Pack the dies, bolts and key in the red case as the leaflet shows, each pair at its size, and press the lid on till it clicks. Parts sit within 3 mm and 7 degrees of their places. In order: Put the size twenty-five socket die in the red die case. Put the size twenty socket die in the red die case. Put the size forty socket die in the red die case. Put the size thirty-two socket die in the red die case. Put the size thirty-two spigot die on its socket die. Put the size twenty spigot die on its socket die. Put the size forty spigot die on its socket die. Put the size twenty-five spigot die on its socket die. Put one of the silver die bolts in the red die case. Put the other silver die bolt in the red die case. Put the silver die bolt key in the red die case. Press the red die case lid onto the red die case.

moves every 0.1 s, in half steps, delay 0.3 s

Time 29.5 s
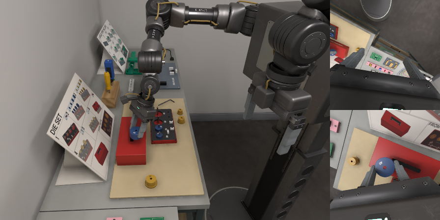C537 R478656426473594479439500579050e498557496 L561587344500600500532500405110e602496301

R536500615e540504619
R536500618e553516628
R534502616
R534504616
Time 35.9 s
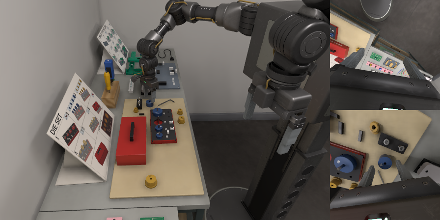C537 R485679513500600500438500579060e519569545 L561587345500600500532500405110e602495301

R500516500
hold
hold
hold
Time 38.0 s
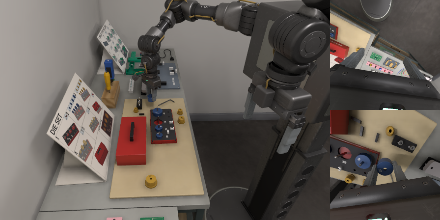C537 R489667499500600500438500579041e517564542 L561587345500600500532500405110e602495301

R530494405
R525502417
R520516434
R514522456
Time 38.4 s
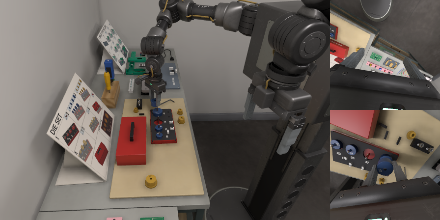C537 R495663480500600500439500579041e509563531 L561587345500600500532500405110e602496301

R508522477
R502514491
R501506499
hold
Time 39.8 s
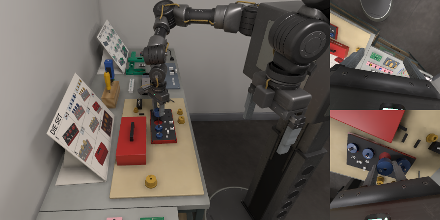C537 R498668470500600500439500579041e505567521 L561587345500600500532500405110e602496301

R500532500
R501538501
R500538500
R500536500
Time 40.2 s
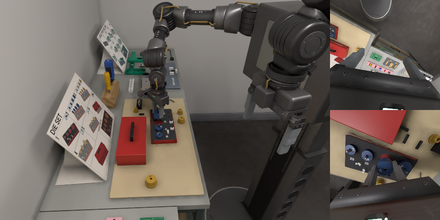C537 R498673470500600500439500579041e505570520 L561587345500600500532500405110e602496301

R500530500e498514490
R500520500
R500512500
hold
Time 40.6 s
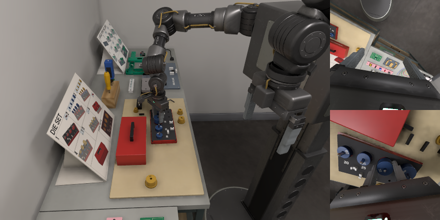C537 R498680470500600500438500579041e505574519 L561587345500600500532500405110e602496301

hold
hold
R500500500500500500510
hold
hold
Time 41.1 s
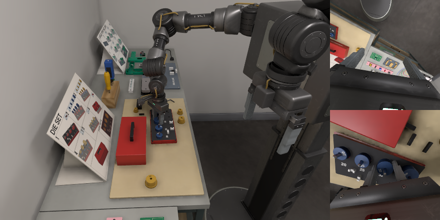C537 R498682470500600500438500579041e505575518 L561587345500600500532500405110e602496301

hold
R500492500
R500478500
R509458502
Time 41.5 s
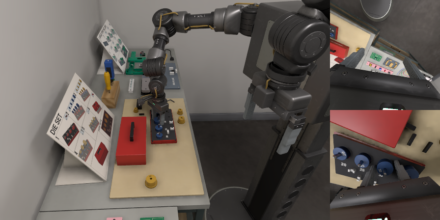C537 R498682470500600500438500579051e505575518 L561587345500600500532500405110e602496301

R523442505
R549438512
R580448520
R603470527
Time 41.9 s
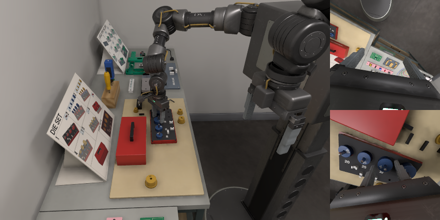C537 R499675470500600500439500579051e505571521 L561587345500600500532500405110e602496301

R610496528e512508525
R596520523501500499496e506524508
R573538518e503532500
R544540511e504536501
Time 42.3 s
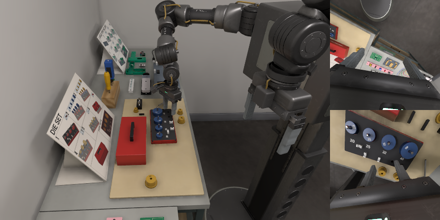C537 R517668475499600500438500579051e508569527 L561587345500600500532500405110e602496301

R523534505e503528503
R509522502
hold
hold
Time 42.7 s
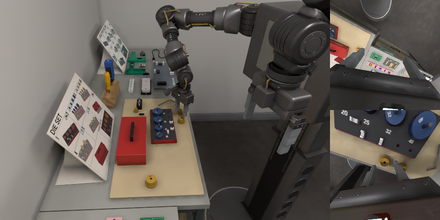C537 R527675477500600500439500579047e509575527 L561587345500600500532500405110e602496301

hold
hold
hold
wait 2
R500508500
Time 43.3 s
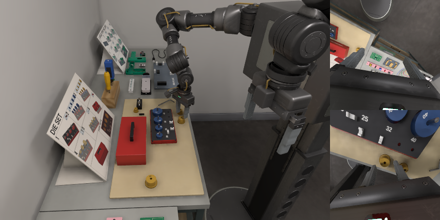C537 R528676478500600500438500579047e509576527 L561587345500600500532500405110e602496301

R500518500
R500530500
R499534499
R500532500
R499526499
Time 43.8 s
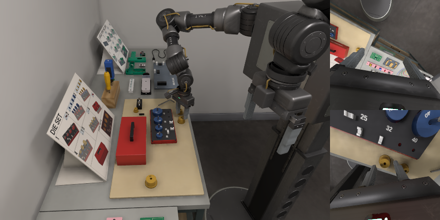C537 R528679478500600500439500579047e509578527 L561587345500600500532500405110e602496301

R500518500
R501510499500500500460
R501504499500500500460
R500500500500500500460
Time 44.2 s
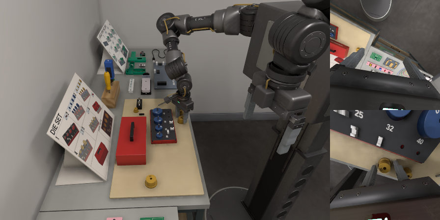C537 R527685478500600500438500579047e510582527 L561587345500600500532500405110e602496301

R500498500500500500460
R500498500500500500468
hold
R500498500
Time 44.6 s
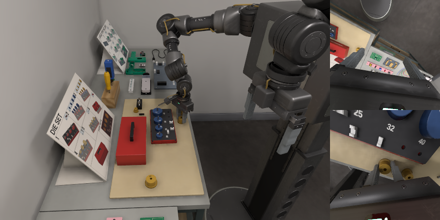C537 R527685478500600500438500579030e510582527 L561587345500600500532500405110e602496301

R500486500500496500500
R497468500500490500500
R487448496500478500500
R471434493500464500500
R446430485500448500500e487436499
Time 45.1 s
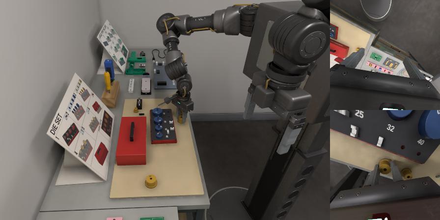C537 R527682478500600500436500577030e510580527 L561587345500600500532500405110e602496301

R420432480500440500500e488434489
R403448475500436500500e487442485
R400466476500440500500
R413490479500448500500
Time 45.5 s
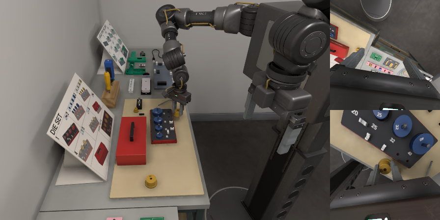C537 R518670475500600500416500554030e508569527 L561587345500600500532500405110e602496301

R430506481500458500500
R459516489500472500500
R480516495499482501500
R494512500
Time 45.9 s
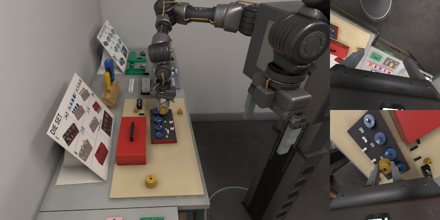C537 R501666471501600500402501521030e505565522 L561587345500600500532500405110e602496301

hold
hold
hold
hold
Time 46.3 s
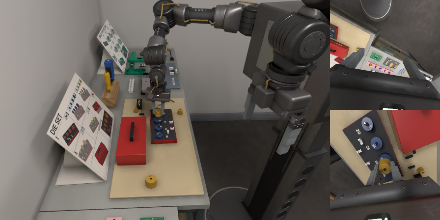C537 R498669470500600500401500513030e505566521 L561587345500600500532500405110e602496301

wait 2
R501502499
R500506497503500500500
R500512497
R499518499
R500524500
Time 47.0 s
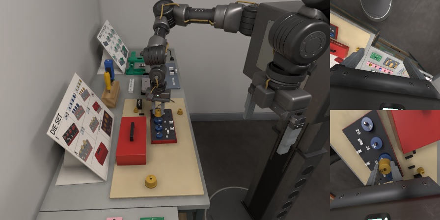C537 R498669470500600500401500513030e505566521 L561587345500600500532500405110e602496301

R500528500
R500524500
R500516500
R500508500
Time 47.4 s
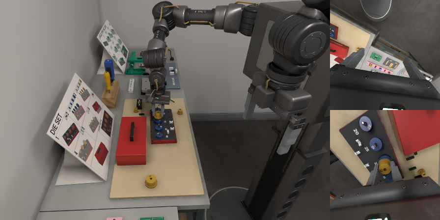C537 R498673470500600501401500513030e504569519 L561587345500600500532500405110e602496301

hold
hold
hold
R500502500500500500510
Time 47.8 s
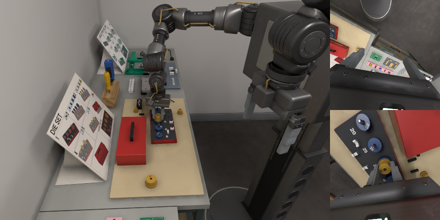C537 R498676470500600501401500513030e504571519 L561587345500600500532500405110e602496301

hold
hold
hold
R500496500
R501484501
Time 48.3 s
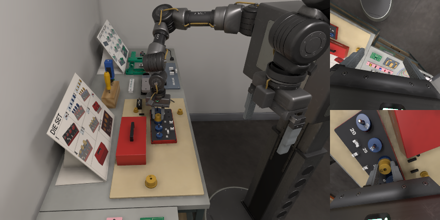C537 R498676470500600501401500513040e504571519 L561587345500600500532500405110e602496301

R499472501
R486460512
R471458528
R447468549
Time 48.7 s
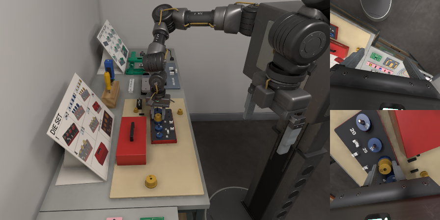C537 R498674470500600501401500513040e504569519 L561587345500600500532500405110e602496301

R429486568
R418500577e515486531
R417510578500500500496
R419518572
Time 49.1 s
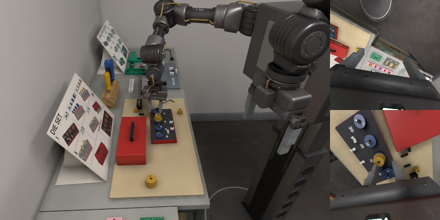C537 R491667476500600501401500513040e507565526 L561587344500600500532500405110e602496301

R428526566
R443532553
R456536538
R475532524
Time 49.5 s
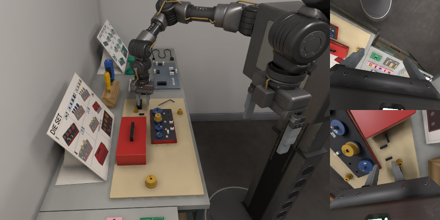C537 R475670491500600500401500513036e508565528 L561587345500600500532500405110e602496301

R488524510
hold
hold
hold
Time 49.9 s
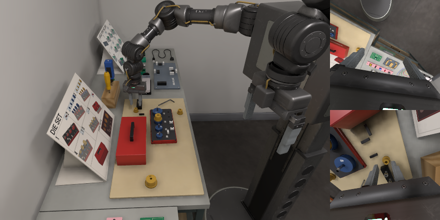C537 R467676498500600500401500513036e507569526 L561587345500600500532500405110e602496301

R500500500
hold
hold
hold
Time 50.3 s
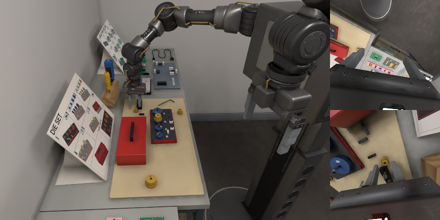C537 R467677498500600501401500513036e507570526 L561587345500600500532500405110e602496301

R500514500
R500528500
R500536500
R500534500
R500526500
R500514500
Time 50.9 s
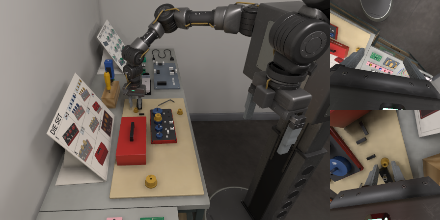C537 R467681498500600501401500513036e507573524 L561587345500600500532500405110e602496301

R500506500
hold
hold
R500498500499500499464
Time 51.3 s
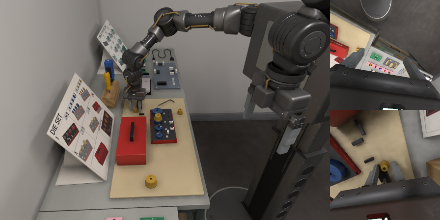C537 R467685498500600501401500513036e506575523 L561587345500600500532500405110e602496301

hold
hold
hold
hold
hold
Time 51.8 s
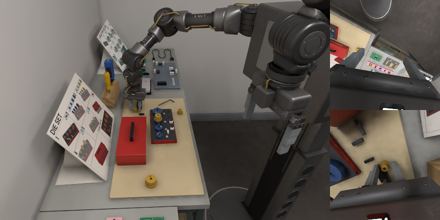C537 R467685498501600500401501513029e506575523 L561587345500600500532500405110e602496301

R500498500
R500486500
R503470497
R508452486
R517440470
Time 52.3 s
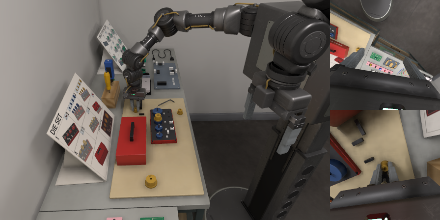C537 R467685498501600500401501513018e507575523 L561587345500600500532500405110e602496301

R533434446
R547438426
R555450412e486468479
R559464404
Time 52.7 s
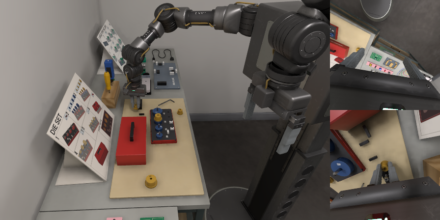C537 R469675494500600500401500513018e507568526 L561587345500600500532500405110e602496301

R560478403
R560486400
R560496400
R561500399
